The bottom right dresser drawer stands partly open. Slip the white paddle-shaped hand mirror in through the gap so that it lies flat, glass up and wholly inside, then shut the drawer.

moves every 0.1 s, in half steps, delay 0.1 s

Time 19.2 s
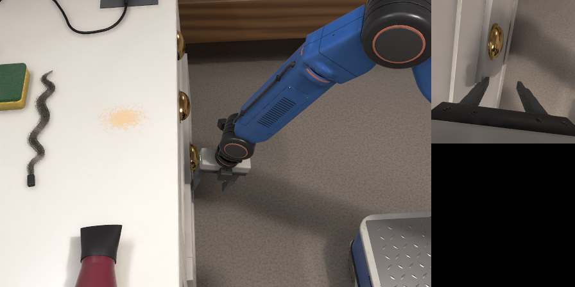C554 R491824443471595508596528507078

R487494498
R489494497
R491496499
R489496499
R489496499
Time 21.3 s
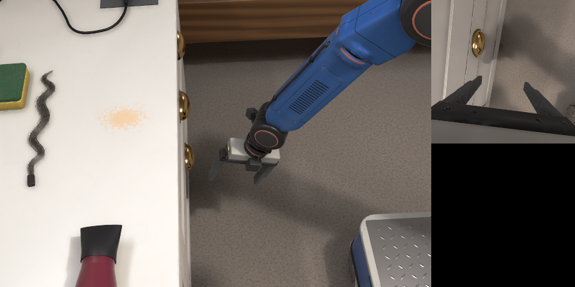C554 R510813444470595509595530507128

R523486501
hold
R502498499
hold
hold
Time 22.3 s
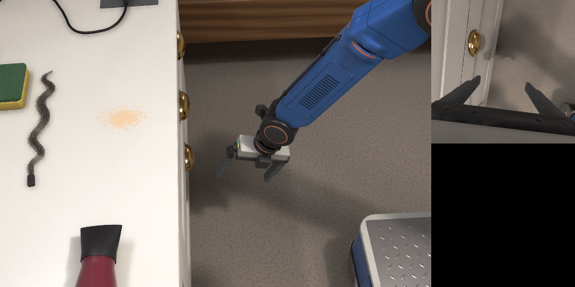C554 R514811444470595508595529507128

hold
hold
hold
hold
hold
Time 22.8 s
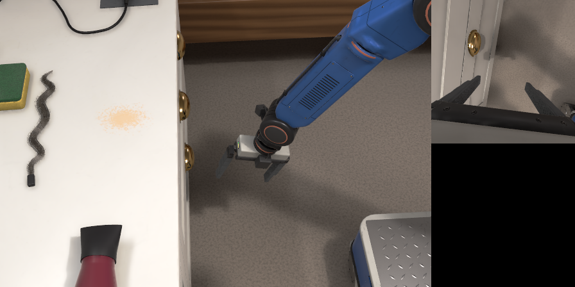C554 R514811444470595508595529507128

done
